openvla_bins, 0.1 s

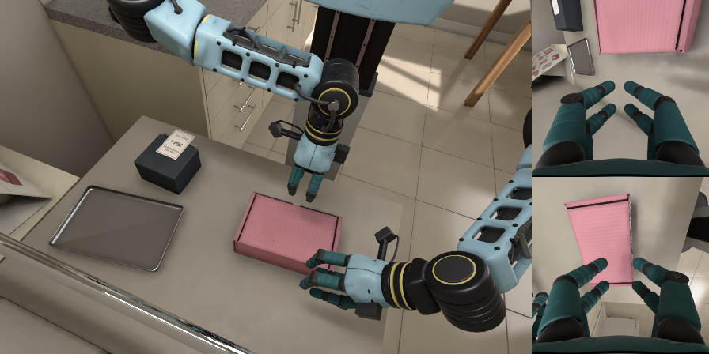R 80 15 598, -10 65 76, 37 -68 63, 32, tips 19 -24 131, 19 24 132, -19 25 131, -19 -25 131. L 85 174 505, -66 19 72, 65 63 43, 11, tips 18 12 132, 19 -15 132, -19 -14 131, -19 14 131. Base. Camera 666, 5 -58 -81

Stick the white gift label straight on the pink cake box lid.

113 119 138 116 124 130 49 128 129 128 128 127 128 128 127 128 128 129 128 130 127 130 129 131 125 1 128 126 128 128 130 128 128 129 128 128 127 128 128 128 128
